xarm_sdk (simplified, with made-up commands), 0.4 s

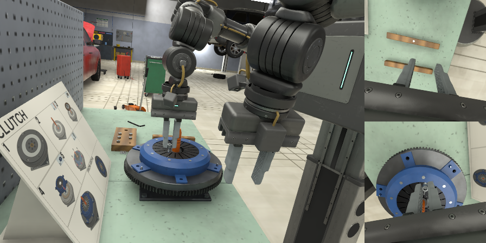R 551 -53 160, 0 0 -100, 96 -28 0, 12. L 526 217 212, -4 -17 -98, -97 25 -1, 40. Base. Camera 789 509 406, -41 -86 -29, -91 39 12
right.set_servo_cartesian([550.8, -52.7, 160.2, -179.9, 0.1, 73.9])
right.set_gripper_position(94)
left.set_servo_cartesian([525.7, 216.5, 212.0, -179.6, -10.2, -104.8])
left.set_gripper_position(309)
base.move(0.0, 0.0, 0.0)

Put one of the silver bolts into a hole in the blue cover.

right.set_servo_cartesian([534.1, 8.1, 136.4, -180.0, -0.1, 73.9])
right.set_gripper_position(0)
left.set_servo_cartesian([525.7, 216.5, 212.1, -179.6, -10.2, -104.8])
